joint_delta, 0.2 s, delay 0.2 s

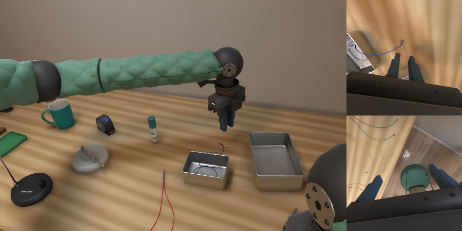R joints 70 26 -81 112 73 -96 84, 639 52 218, 0 0 -100, 0 -100 0, 110. L joints 34 58 -36 87 63 -90 127, 767 594 86, 1 0 -100, 93 38 1, 20. Torso joints 786. Camera 466 -58 626, 17 81 -56, 96 -27 -11

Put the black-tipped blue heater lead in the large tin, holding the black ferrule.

L486529494565522497390503
